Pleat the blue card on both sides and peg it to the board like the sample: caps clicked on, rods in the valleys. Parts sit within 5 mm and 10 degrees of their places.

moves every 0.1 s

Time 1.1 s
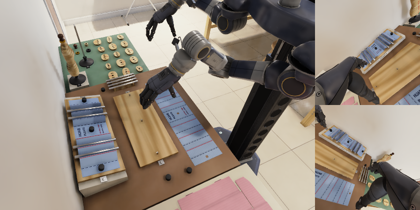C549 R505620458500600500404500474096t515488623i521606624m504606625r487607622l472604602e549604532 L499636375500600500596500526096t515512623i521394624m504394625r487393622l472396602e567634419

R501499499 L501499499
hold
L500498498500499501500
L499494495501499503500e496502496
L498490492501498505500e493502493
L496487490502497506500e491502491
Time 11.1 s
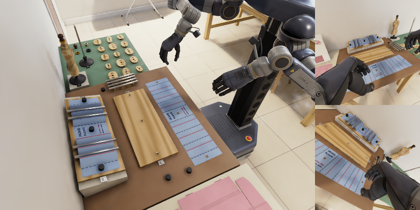C549 R517658460506600503408507461031t515523625i521570626m504568625r488571622l472570609e527615550 L565647404477588541592505539030t515477625i521431626m504432625r488432622l472430609e664643366

R496524454500500499500t500503500m500497500r500496500l500497500e491508453 Lt500497500i500504500m500504500r500504500l500504500
R495524454500500499500i500498500e494508455 L501499500t500496500
R495524454500499499500t500505499i500496499m500497499e498511455 Lt500495499i500504499m500503499r500501500
R496524455500500499500t500502500i500499500m500499500e501511456 L501499501t500498500i500501500m500501500
R495523455500500498500
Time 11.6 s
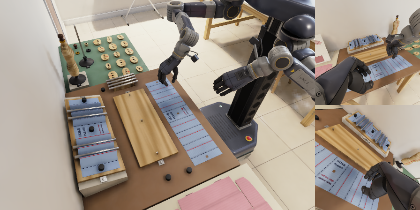C549 R514672434509599504408510461022t515528624i521565625m504566625r488567622l472569609e524620524 L565646404477588541592505539020t515471624i521436625m504435625r488434622l472432609e665642366

R495523454m500501500 L501498501m500499500
R495524454500500499500 Li500499500
R495524455500500499500e515509454 L501499501
R495523456500500499500
R495519462
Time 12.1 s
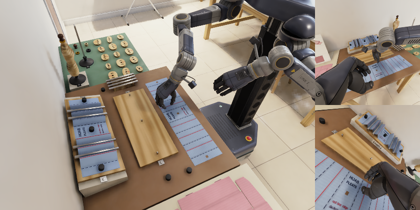C549 R511686408512599506409513461024t515527625i521566626m504566625r488567622l472569609e532626498 L565646403477588541592505539022t515472625i521435626m504435625r488434622l472432609e665642366

R497515470499500499500 L501499501
R498508484
hold
hold
hold
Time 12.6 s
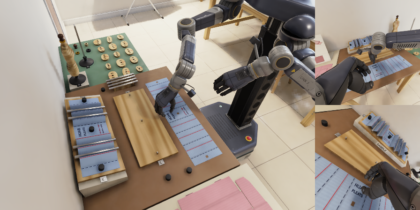C549 R510689402513599505409514461024t515527625i521566626m504566625r488567622l472569609e537628489 L565646403477588541592505539022t515472625i521435626m504435625r488434622l472432609e665642366

hold
hold
hold
hold
R501498502
hold
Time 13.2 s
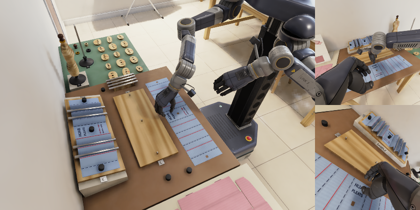C549 R510689402513599505409514461024t515527625i521566626m504566625r488567622l472569609e537628489 L565646403477588541592505539022t515472625i521435626m504435625r488434622l472432609e665642366

hold
hold
R501509502
R501519502
R501520502
R501514502
